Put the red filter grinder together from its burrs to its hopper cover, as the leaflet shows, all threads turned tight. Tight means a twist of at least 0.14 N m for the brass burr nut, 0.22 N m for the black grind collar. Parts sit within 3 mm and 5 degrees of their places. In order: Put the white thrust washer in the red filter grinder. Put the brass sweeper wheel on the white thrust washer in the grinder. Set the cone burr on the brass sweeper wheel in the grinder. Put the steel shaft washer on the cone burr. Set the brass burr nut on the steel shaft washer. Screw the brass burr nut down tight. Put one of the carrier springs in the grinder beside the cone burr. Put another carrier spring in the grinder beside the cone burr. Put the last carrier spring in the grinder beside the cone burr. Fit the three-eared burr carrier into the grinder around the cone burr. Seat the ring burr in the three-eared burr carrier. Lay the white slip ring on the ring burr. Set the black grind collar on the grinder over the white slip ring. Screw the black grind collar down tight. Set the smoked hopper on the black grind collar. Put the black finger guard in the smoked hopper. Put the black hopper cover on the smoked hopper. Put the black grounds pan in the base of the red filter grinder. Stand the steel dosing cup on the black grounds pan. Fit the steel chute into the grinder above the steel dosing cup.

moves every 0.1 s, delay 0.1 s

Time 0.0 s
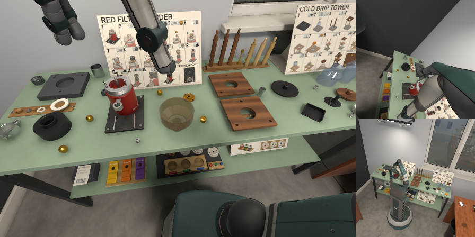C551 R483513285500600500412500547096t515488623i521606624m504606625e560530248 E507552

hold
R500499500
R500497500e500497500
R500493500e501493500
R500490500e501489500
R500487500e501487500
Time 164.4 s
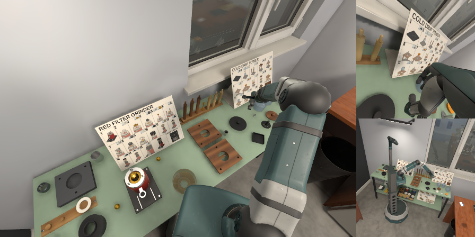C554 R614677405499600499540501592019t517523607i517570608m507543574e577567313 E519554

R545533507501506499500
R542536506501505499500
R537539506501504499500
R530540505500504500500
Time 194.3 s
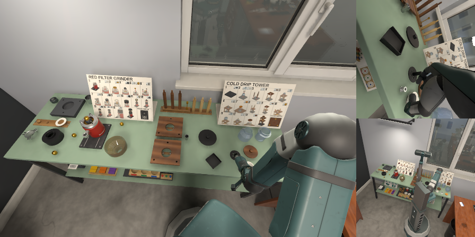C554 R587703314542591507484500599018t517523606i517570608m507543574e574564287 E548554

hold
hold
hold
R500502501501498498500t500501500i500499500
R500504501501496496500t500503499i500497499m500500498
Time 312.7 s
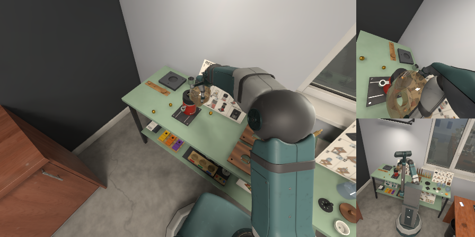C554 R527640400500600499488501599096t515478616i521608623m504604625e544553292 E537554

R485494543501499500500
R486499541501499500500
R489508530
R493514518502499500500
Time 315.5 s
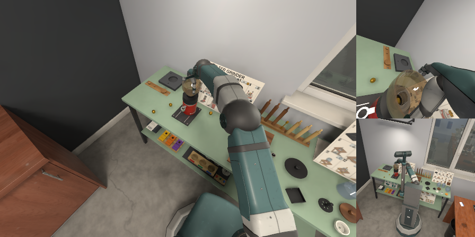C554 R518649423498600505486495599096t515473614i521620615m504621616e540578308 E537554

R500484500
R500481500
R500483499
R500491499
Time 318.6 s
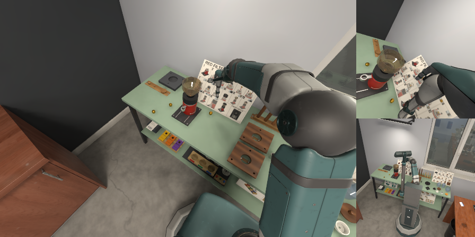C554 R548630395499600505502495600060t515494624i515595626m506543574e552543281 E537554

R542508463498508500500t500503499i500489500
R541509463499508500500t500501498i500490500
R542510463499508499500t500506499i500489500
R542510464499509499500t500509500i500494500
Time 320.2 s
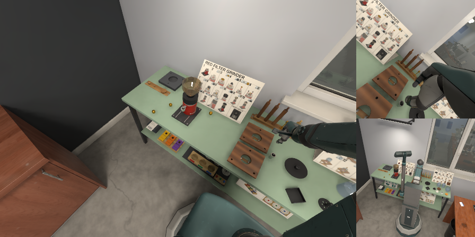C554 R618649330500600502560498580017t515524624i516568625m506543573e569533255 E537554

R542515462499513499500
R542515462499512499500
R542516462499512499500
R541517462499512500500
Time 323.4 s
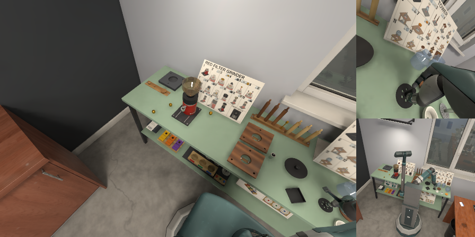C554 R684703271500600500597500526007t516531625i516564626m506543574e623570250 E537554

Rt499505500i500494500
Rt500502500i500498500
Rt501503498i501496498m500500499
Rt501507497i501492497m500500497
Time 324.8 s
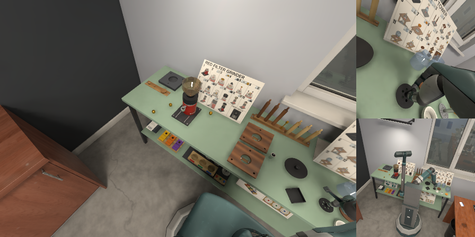C554 R684701271500600500597500526001t515535624i516559625m507544567e621568250 E537554

R480460518500495501500
R474462525500493501500
R469465529500492500500m500501498
R466469532500491500500
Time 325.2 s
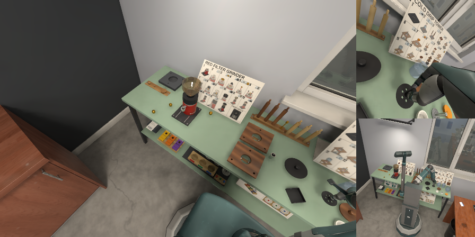C554 R677684278500600500595500533001t515535624i516559625m507544564e610555251 E537554

R464472534500490501500
R463474535500490501500
R463475536500489501500
R462477537500489501500
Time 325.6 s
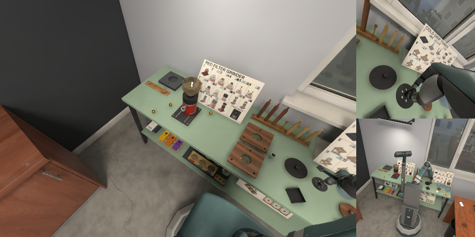C554 R664673289501600500590499544002t515535624i516559625m507545563e596544254 E537554

R461478538500489501500
R461479538500488500500
R460480538500488500500
R460481538500488501500
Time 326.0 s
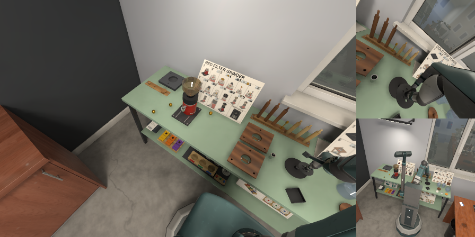C554 R646662306501600500580499560002t515535624i516559625m507545563e584538255 E537554

R459481539500487501500
R459482539500487501500
R459482539501488501500
R458483539501488501500
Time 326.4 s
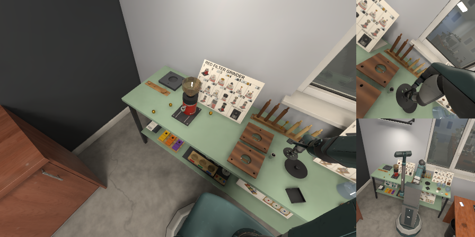C554 R629654321501600499567500574002t515535624i516559625m507545563e574534255 E537554

R458483540501487500500
R458483540500487500500
R458483539500488501500
R457484539500488501500
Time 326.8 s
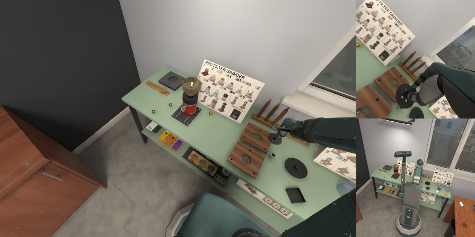C554 R613646337501600500552500586002t515535624i516559625m507545563e567533256 E537554

R457485539501488501500
R457485539501489500500
R457485539500489501500
R457485538500489501500
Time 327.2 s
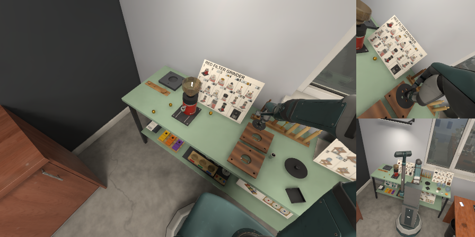C554 R598640351501600500538500592002t515535624i516559625m507545563e563533259 E537554

R457486539501490500500
R457486538501490500500
R457487538500491501500
R457487538500491501500
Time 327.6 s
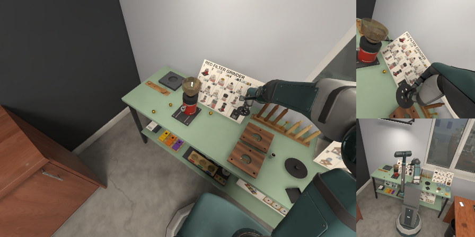C554 R578633369501600500521500598002t515535624i516559625m507545563e559535266 E537554

R457488538501491500500
R458489537501492500500
R458489537500492500500
R458491537500492500500
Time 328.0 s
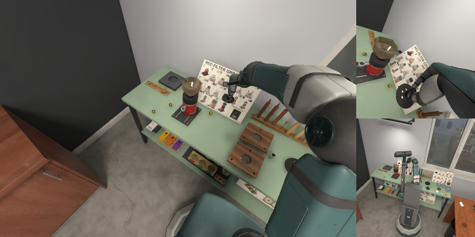C554 R561628385500600500508500600002t515535624i516559625m507545563e555540275 E537554

R458492537501493500500
R458493537501494501500
R458495537501494501500
R458499537501494500500
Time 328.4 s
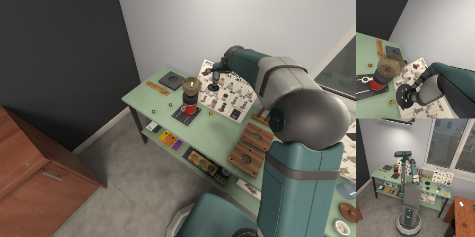C554 R543624401500600499497501600002t515535624i516559625m507545563e550549287 E537554

R458503537501494500500
R461510535501495500500
R465517531501495500500
R476523521
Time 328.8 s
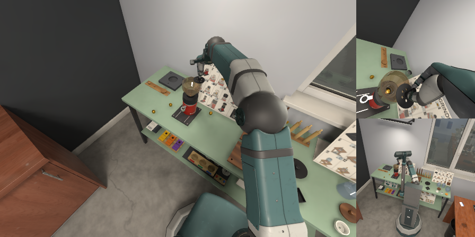C554 R526625417500600499488501599002t515535624i516559625m507545562e543566301 E537554

R488524511t502510497
R496514504
R499505501501500500500
hold
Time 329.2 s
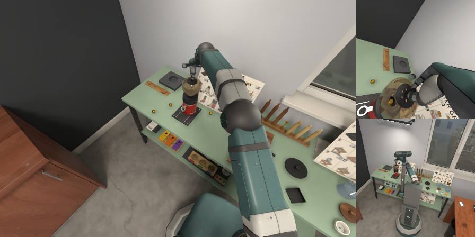C554 R519634423500600500486500599002t515535624i516559625m507545563e540578308 E537554

hold
R499500499502498499500
R498501498503496498500
R499504498503497498500
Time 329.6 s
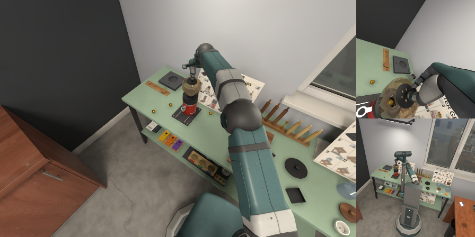C554 R519634423501600501484499599002t516535624i516559625m507545563e540577307 E537554

R500508499502498499500
R500515500
R500522500
R500528500
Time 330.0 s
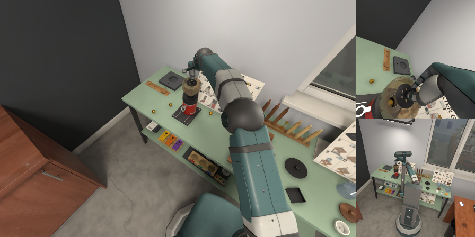C554 R518637423502600504481496598002t516535624i516559625m507545562e540575306 E537554

R501530499
R501528499
R500523500t502507498i501493498
R500513500500500500500t500502499i500498499
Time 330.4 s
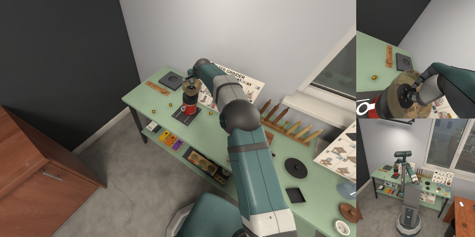C554 R518650423502600504481496598002t516535624i516559625m507545562e540578308 E537554

Rt500499500i500501500
Rt500497500i500503500
Rt500497500i500503500
R500500500
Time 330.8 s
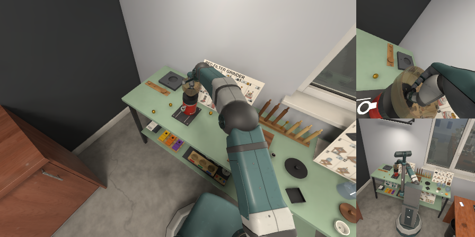C554 R518654423502600504481497598004t516534624i516560625m507545562e539580308 E537554

Ri500502500m500500502
Rt500499500m500497504
Rt500499500m500499507
Ri499501500m500500504
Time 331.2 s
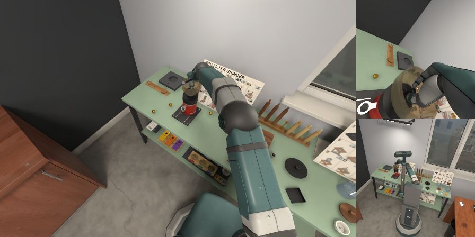C554 R518654423502600504481496598007t516531624i516563625m507543565e539580308 E537554

Rm500500503
Rt500499500m499501504
hold
R500498500m500501504
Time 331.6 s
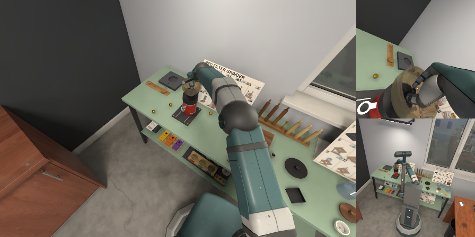C554 R518654423502600504481496598008t515530624i515564625m507543569e539580308 E537554

R500486500
R500473500m500500502
R502462498
R505458496
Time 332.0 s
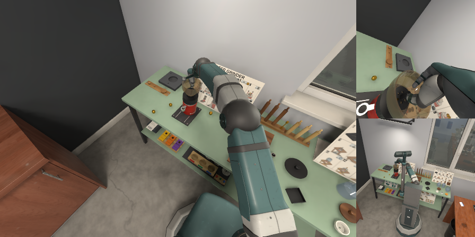C554 R518646423502600504481496598009t515530624i515564625m506544573e540578308 E537554

R517462488499502500500
R529469479499504500500
R538480472500506500500
R543491469500507500500t500493501i500507500
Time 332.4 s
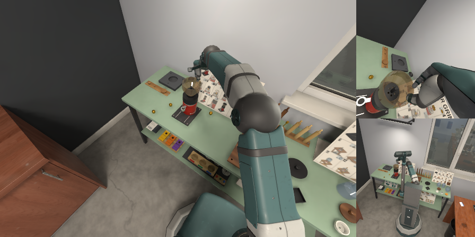C554 R527631416503600504485496599009t515530624i515564625m506544574e543566301 E537554

R544499468499507500500t500490501i500509500
R545503468499507500500
R545506469499508500500
R545508469499508500500
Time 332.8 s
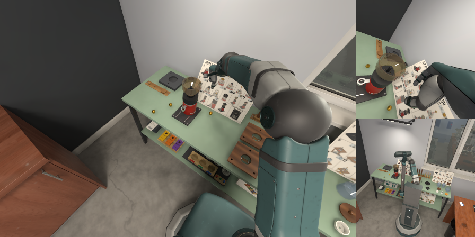C554 R546631402502600504496496600022t515521625i515573625m506544574e550551290 E537554

R545510469499508500500
R545511469499508500500
R545512469499508500500
R545513469499509500500
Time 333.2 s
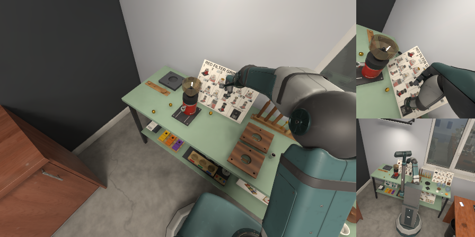C554 R565635389502600503508497600024t515520625i515573625m506544574e556544281 E537554

R545514469499509500500
R545514469499509500500
R544514469499510500500
R544516469499510500500
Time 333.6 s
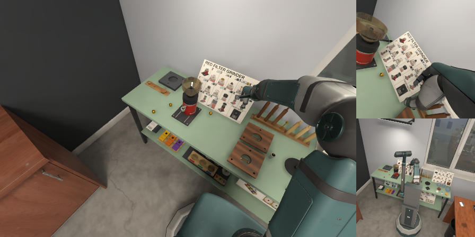C554 R583641376502600502522498598024t515520625i515573625m506544574e561540275 E537554

R545516469499510500500
R545516469500510500500
R544516469500510500500
R544517469499511500500
